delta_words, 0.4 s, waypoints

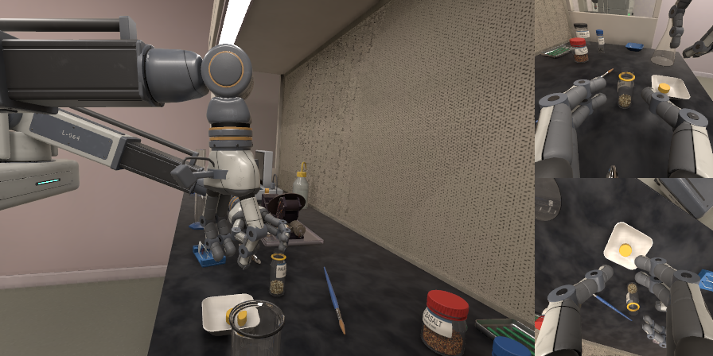R -41 154 365, 6 100 0, -72 4 70, 27, tips 0 -23 146, 12 21 147, -12 22 146. L 12 192 506, 42 22 -88, -90 0 -43, 44, tips 0 31 146, 12 -30 147, -12 -30 147. Camera 268, 1 12 99, 100 -5 0

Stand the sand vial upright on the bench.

done
